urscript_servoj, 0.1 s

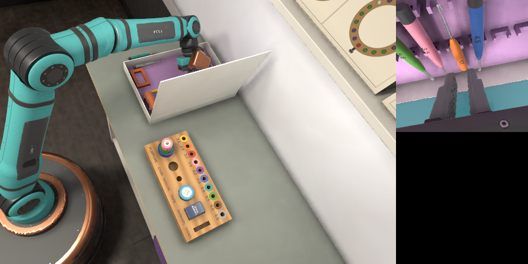R joints -4 21 91 -37 83 117, 814 -82 836, -14 -61 -78, 98 -22 0, 15. Camera 230 -516 1743, 43 25 -87, 74 -64 18
servoj([-0.0693, 0.3705, 1.5837, -0.6510, 1.4445, 2.0357])
rq_move(220)

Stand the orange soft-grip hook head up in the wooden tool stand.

servoj([-0.0677, 0.3755, 1.5773, -0.6501, 1.4465, 2.0326])
